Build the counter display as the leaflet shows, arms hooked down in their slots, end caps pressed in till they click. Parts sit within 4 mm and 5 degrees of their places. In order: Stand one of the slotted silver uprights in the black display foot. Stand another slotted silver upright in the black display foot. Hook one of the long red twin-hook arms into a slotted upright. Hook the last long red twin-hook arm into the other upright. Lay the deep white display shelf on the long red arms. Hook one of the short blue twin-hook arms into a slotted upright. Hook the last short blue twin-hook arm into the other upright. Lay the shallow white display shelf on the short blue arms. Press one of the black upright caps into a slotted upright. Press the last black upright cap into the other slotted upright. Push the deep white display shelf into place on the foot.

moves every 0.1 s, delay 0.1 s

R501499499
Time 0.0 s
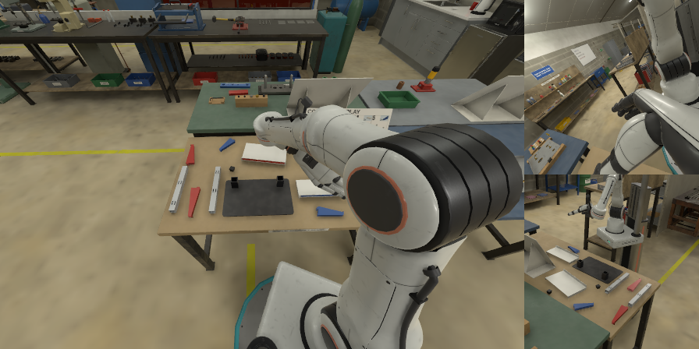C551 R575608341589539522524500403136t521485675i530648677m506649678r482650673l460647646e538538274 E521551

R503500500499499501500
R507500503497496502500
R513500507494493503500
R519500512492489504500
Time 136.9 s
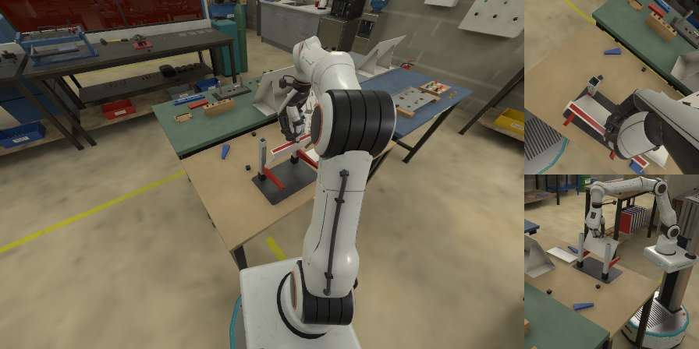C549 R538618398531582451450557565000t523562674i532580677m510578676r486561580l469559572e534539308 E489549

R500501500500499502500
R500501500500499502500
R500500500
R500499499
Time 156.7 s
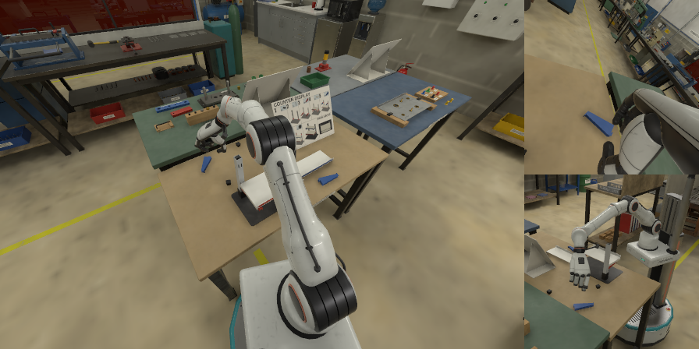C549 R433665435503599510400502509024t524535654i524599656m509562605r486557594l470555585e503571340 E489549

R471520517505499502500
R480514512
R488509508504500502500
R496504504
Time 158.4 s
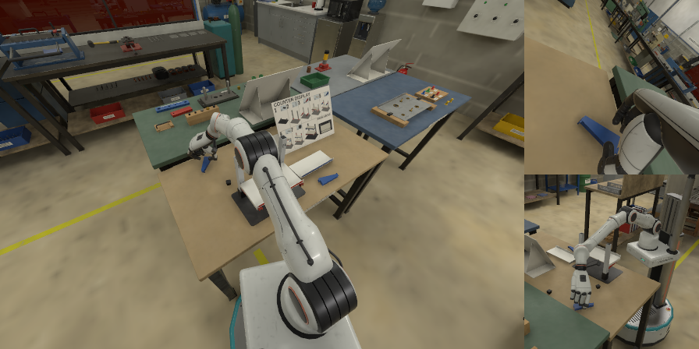C549 R422682437501599516400500508024t524535654i524599656m509562605r486557594l470555585e497581342 E489549

hold
hold
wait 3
R502498499
hold
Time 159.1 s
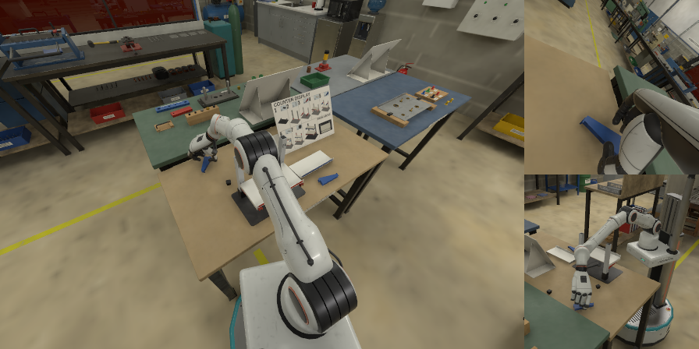C549 R422682436501599516400500508024t524535654i524599656m509562605r486557594l470555585e497580342 E489549

hold
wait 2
R501500499
R502502499
R502504499
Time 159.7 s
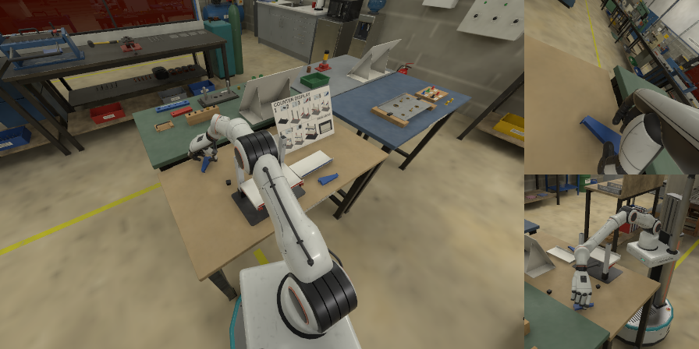C549 R422683436501599516400500508024t524535654i524599656m509562605r486557594l470555585e497580342 E489549

R501504499
R501503499
R501502499
R501502499
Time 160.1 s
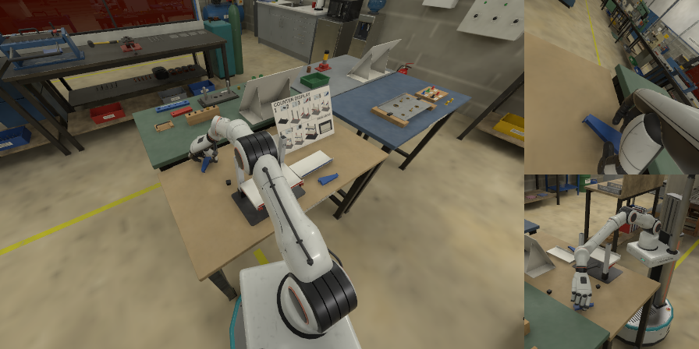C549 R422685436501599516400500508024t524535654i524599656m509562605r486557594l470555585e497581343 E489549

R501503499
R501503499
R501503499
R501502499
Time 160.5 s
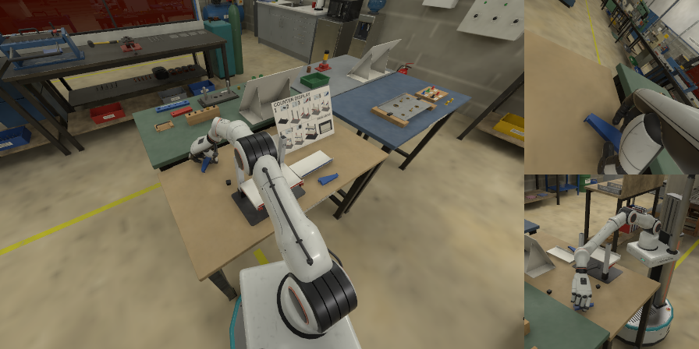C549 R422687436501599516400500508024t524535654i524599656m509562605r486557594l470555585e497582343 E489549

R501502500
R501502500
R501503499
R501499499
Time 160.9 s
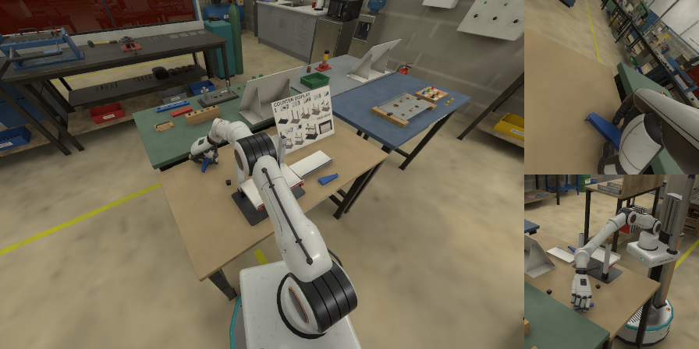C549 R422688436501599516400500508024t524535654i524598656m509562605r486557594l470555585e497583343 E489549

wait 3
Ri500501501
hold
Rt500503500i500499501
R501499499t500506500i500493500
Ri501490500
Ri500495500
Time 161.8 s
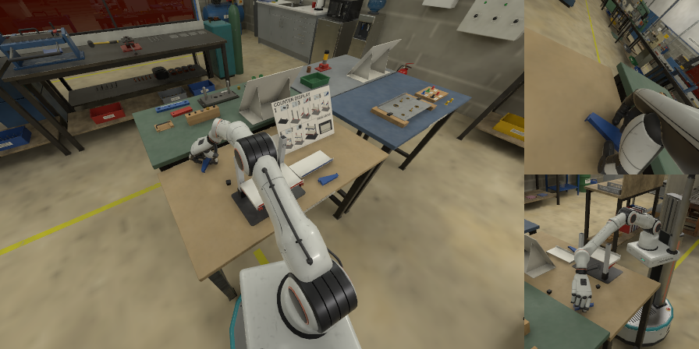C549 R422687436501599516400500508018t524539654i524595656m509562605r486557594l470555585e497583343 E489549

Ri500496500
Rt500499499i500498499
Rt500504498i501492497m500500497r500501497l500500497
Rt501511496i502487494m500499495r500500496l501500496
Rt501513495i502487494m500500495r500500496l501501496
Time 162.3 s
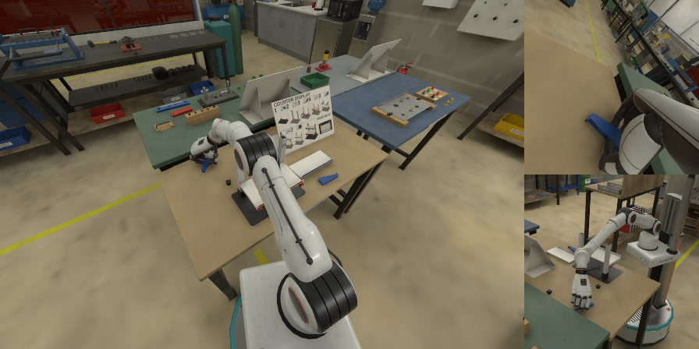C549 R422688436501599516400500508013t524540654i525588655m509561602r486557591l470556582e497583343 E489549

Rt502512496i502489496m500500495r500500496l501501496
Rt501508498i501494499m500500496r500500496l501501496
Rt501506498i501495499m500500496r499500496
Rt501506498m500500496r499501496l500501497
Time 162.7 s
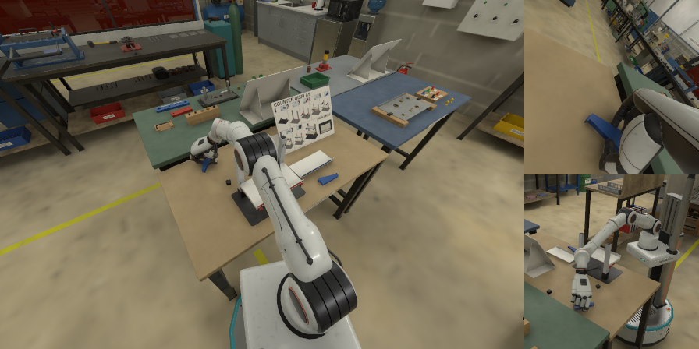C549 R422687436501599516400500508013t524540654i525588656m509561596r486557586l470557577e497583343 E489549

Rt501505498m500500496r500501496l500501497
Rt501505499i500496499m500500496r500501496l500501497
Ri500495499m500501497r500501497l500501497
Rt501507498i501494498m500502498r499502498
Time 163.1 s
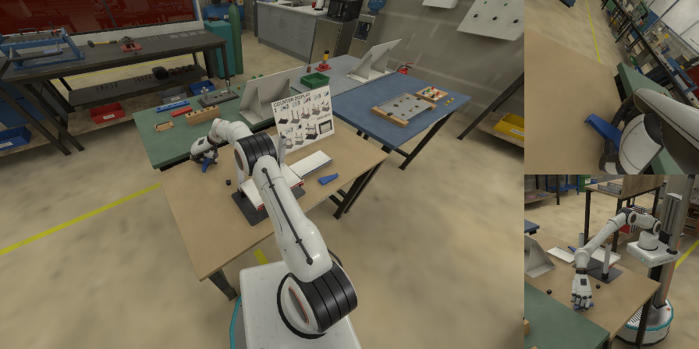C549 R422687436501599516400500508014t524540654i525588656m509562591r486558581l469558574e497583343 E489549

Rm500502498l500501499
Rt501509497i501492497r499502499
Rr500502499
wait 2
R502498499
R502495499
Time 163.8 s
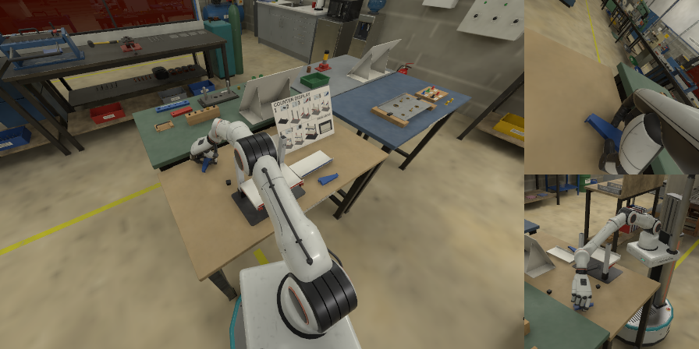C549 R422687436501599516400500508014t524540654i525588656m509564589r486561580l469559572e497582343 E489549

R502491498500499499500
R502486496
R505481491500497497500
R509477484500495494500t502511497i502490496
